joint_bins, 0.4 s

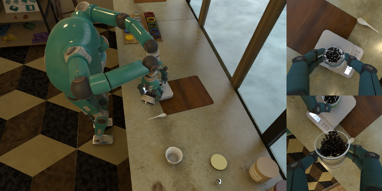R joints 134 105 -112 105 -69 89 -126, 401 -430 130, 4 5 -100, 86 -51 1, 62, tips 0 -43 145, 12 37 146, -12 36 146. L joints 123 -8 -75 36 -84 73 -72, 472 -305 79, 21 -27 -94, -79 -61 0, 44, tips 0 31 145, 12 -30 147, -12 -31 147. Torso joints 464. Base. Camera 283 -1107 983, 7 62 -78, 99 -10 1

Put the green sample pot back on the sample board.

128 128 128 128 128 128 128 97 128 128 128 128 128 128 128 128 128 121 193 123 232 121 129 180 60 128 128 128 128 128 128 128 128 128 128 128 128 128
